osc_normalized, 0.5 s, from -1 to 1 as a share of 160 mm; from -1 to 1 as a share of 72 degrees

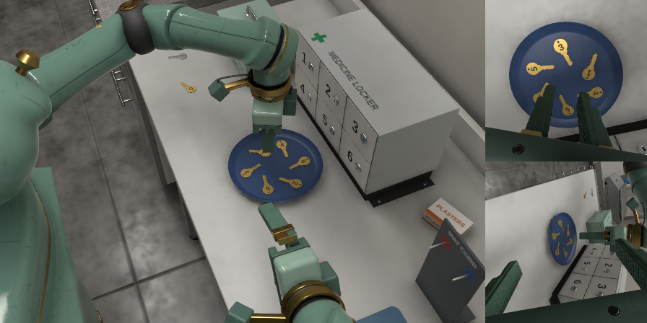R 440 -93 174, 7 88 -46, 1 47 89, 110. L 540 163 89, -1 1 -100, 47 88 0, 27. Camera 298 -413 800, 19 60 -78, 93 -37 -5

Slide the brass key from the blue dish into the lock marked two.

[0.116, 0.075, -0.044, 0.332, -0.015, -0.017, -1.00, 0.121, -0.291, -0.286, -0.001, -0.004, -0.222, 0.52]
